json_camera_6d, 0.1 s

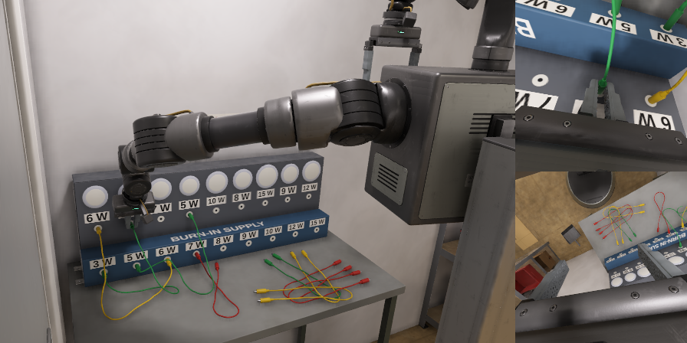R 326 -234 993, -5 95 32, -97 3 -23, 110. L -382 158 1212, -28 67 69, -89 9 -45, 12. Base. Camera 712, 5 -95 -32
{"right": {"position": [0.326, -0.234, 0.993], "rotation": [0.226, 0.322, -0.920, -0.973, 0.025, -0.230], "gripper": 0.110}, "left": {"position": [-0.382, 0.158, 1.212], "rotation": [0.359, 0.739, -0.570, -0.891, 0.089, -0.445], "gripper": 0.012}, "base": [0.000, 0.000, 0.000]}

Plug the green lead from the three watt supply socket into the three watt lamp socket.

{"right": {"position": [0.326, -0.234, 0.994], "rotation": [0.226, 0.321, -0.920, -0.973, 0.025, -0.230], "gripper": 0.110}, "left": {"position": [-0.381, 0.158, 1.212], "rotation": [0.353, 0.739, -0.574, -0.895, 0.087, -0.438], "gripper": 0.028}, "base": [0.000, 0.000, 0.000]}
